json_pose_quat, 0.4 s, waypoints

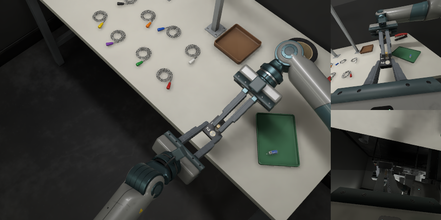R 538 -485 148, 4 94 -34, -100 1 -7, 11. L 548 -464 119, 2 -92 -40, -100 1 -7, 39. Camera 345 -110 1019, 33 -31 -89, -69 -73 -1
{"right": {"position": [0.538, -0.485, 0.148], "rotation": [0.428, -0.588, 0.570, 0.384], "gripper": 0.011}, "left": {"position": [0.548, -0.464, 0.119], "rotation": [0.370, 0.575, -0.606, 0.406], "gripper": 0.039}}

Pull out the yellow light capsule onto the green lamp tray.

{"right": {"position": [0.536, -0.519, 0.177], "rotation": [0.429, -0.588, 0.568, 0.384], "gripper": 0.000}, "left": {"position": [0.548, -0.464, 0.115], "rotation": [0.367, 0.577, -0.607, 0.405], "gripper": 0.000}}
